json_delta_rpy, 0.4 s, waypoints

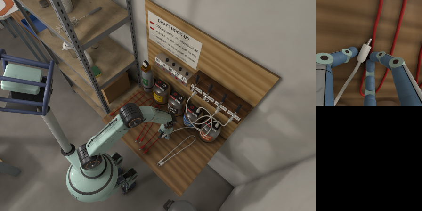R 446 -160 19, -10 10 -99, 40 92 6, 19, tips 0 -34 146, 9 5 147, -6 6 146. Base. Camera 4 -505 1444, 36 33 -87, 68 -74 0

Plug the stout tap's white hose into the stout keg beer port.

{"arm": {"position": {"x": -0.7, "y": -0.3, "z": -1.1}, "rotation": {"roll": 0.0, "pitch": 0.2, "yaw": -0.1}, "grip": 0.00, "thumb": {"thumb_x": 0.0, "thumb_y": 5.0, "thumb_z": 0.0}, "index": {"index_x": -5.0, "index_y": -3.0, "index_z": 0.0}, "middle": {"middle_x": 2.0, "middle_y": -4.0, "middle_z": 1.0}}, "base": {"forward": 0.1, "left": 0.0, "turn_left": 0.0}}
